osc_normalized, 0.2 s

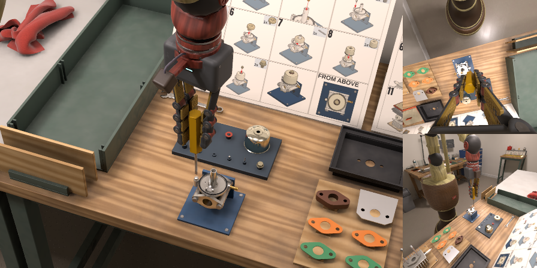R 550 -144 181, 0 0 -100, 31 95 0, 21. Base. Camera -183 -324 947, 68 16 -71, 25 -97 2

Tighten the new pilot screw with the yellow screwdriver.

[-0.004, 0.000, -0.008, 0.000, 0.000, 0.000, 0.82, 0.000, 0.000, 0.000]
